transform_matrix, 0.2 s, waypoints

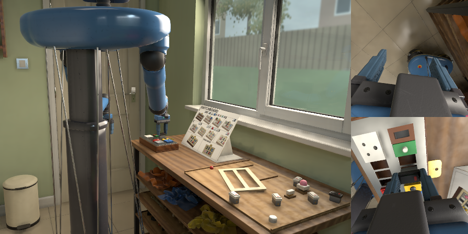R 635 -29 84, 1 0 -100, 78 -63 0, 44. L 535 350 76, 0 0 -100, 0 -100 0, 94. Base. Camera -1100 -761 548, 92 34 -18, 35 -94 2
right matrix: 0.626 0.780 0.008 0.635 0.780 -0.626 0.003 -0.029 0.008 0.005 -1.000 0.084; gripper: 0.044
left matrix: 1.000 0.000 -0.001 0.535 0.000 -1.000 0.000 0.350 -0.001 0.000 -1.000 0.076; gripper: 0.094
base: 0.000 0.000 0.000

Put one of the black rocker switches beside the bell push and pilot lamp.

right matrix: 0.626 0.780 0.009 0.635 0.780 -0.626 0.004 -0.029 0.009 0.005 -1.000 0.078; gripper: 0.034
left matrix: 1.000 0.000 0.000 0.535 0.000 -1.000 0.000 0.350 0.000 0.000 -1.000 0.076
